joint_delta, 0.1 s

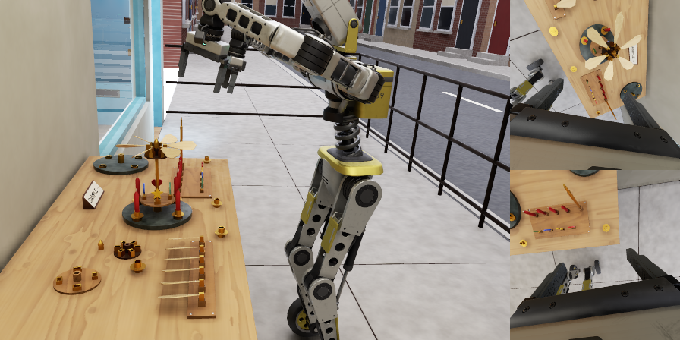R joints 115 72 -95 125 -82 94 53, 373 -280 325, 21 0 -98, 0 -100 0, 110. L joints 112 36 -87 74 -76 96 93, 536 184 419, 19 -17 -97, 76 -59 25, 110. Torso joints 466. Base. Camera 681 1483 610, -23 -92 -33, -97 22 5

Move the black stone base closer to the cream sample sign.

R500501500501500500500500 L500500500501500500501500 B558500499
